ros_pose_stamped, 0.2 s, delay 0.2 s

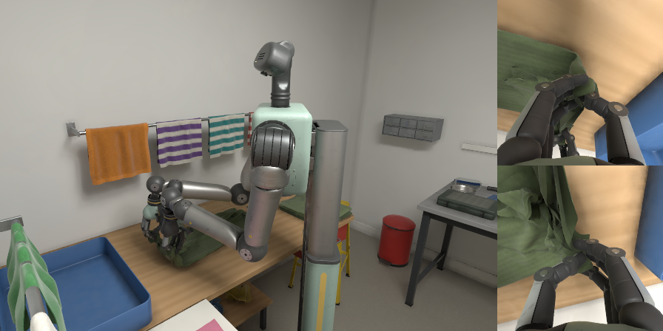R 584 -92 872, 13 4 -99, 77 62 13, 0, tips 0 0 140, 23 -1 143, 0 16 149, -23 1 143. L 461 8 872, 8 -9 -99, 43 90 -5, 0, tips 0 3 140, 23 3 141, 0 -14 146, -23 -6 144. Base. Camera 63 1017 1550, 9 -95 -30, -100 -10 1
right_pose: {position: {x: 0.5843, y: -0.0921, z: 0.8719}, orientation: {x: 0.432, y: 0.899, z: 0.047, w: 0.051}}
right_gripper: {position: 0.0000}
right_thumb: {thumb_x: 0.0000, thumb_y: 0.0002, thumb_z: 0.1396}
right_index: {index_x: 0.0230, index_y: -0.0007, index_z: 0.1426}
right_middle: {middle_x: 0.0000, middle_y: 0.0156, middle_z: 0.1485}
right_ring: {ring_x: -0.0230, ring_y: 0.0006, ring_z: 0.1426}
left_pose: {position: {x: 0.4608, y: 0.0084, z: 0.8725}, orientation: {x: 0.220, y: 0.974, z: -0.035, w: 0.048}}
left_gripper: {position: 0.0000}
left_thumb: {thumb_x: 0.0000, thumb_y: 0.0027, thumb_z: 0.1404}
left_index: {index_x: 0.0230, index_y: 0.0027, index_z: 0.1411}
left_middle: {middle_x: 0.0000, middle_y: -0.0141, middle_z: 0.1464}
left_ring: {ring_x: -0.0230, ring_y: -0.0057, ring_z: 0.1437}
base: {forward: 0.0000, left: 0.0000, turn_left: 0.000}

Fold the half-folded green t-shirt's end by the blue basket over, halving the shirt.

right_pose: {position: {x: 0.5655, y: -0.1217, z: 0.9035}, orientation: {x: 0.431, y: 0.896, z: 0.072, w: 0.078}}
right_thumb: {thumb_x: 0.0000, thumb_y: 0.0162, thumb_z: 0.1296}
right_index: {index_x: 0.0230, index_y: -0.0051, index_z: 0.1405}
right_middle: {middle_x: 0.0000, middle_y: -0.0069, middle_z: 0.1391}
right_ring: {ring_x: -0.0230, ring_y: -0.0052, ring_z: 0.1396}
left_pose: {position: {x: 0.4403, y: -0.0216, z: 0.9044}, orientation: {x: 0.220, y: 0.971, z: -0.051, w: 0.075}}
left_thumb: {thumb_x: 0.0000, thumb_y: -0.0141, thumb_z: 0.1295}
left_index: {index_x: 0.0230, index_y: 0.0030, index_z: 0.1400}
left_middle: {middle_x: 0.0000, middle_y: 0.0039, middle_z: 0.1394}
left_ring: {ring_x: -0.0230, ring_y: 0.0029, ring_z: 0.1398}
